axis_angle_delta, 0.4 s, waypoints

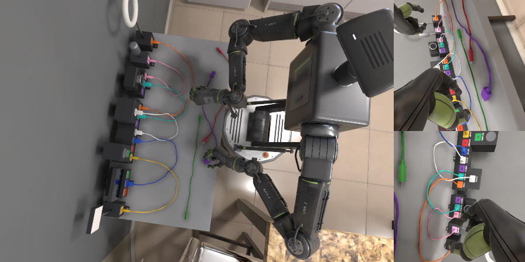R 460 -6 120, 46 -63 -63, 81 58 1, 20, tips 15 23 124, 15 71 125, 6 43 74, -10 40 66, -21 39 59. L 363 301 67, 66 44 -61, -55 83 1, 19, tips 15 -23 124, 15 -71 125, 7 -43 74, -10 -41 66, -21 -39 60. Base. Camera 417 319 1131, 2 -14 -99, -99 -15 1

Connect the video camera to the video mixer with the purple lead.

right position: -2.0 -4.2 -1.3; rotation: -0.06 -0.01 -1.00 14.0; gripper: 2.0; thumb: 0.0 0.0 0.0; index: 0.0 0.0 0.0; middle: 0.0 0.0 0.0; ring: 0.0 0.1 0.0; little: 0.0 0.0 0.0
left position: -0.5 -0.2 -2.3; rotation: 0.41 -0.79 0.45 0.9; gripper: 1.9; thumb: 0.0 0.0 0.0; index: 0.0 0.0 0.0; middle: 0.0 0.0 0.0; ring: 0.0 0.0 0.1; little: 0.0 0.0 -0.1
base: 0.0 0.0 0.0
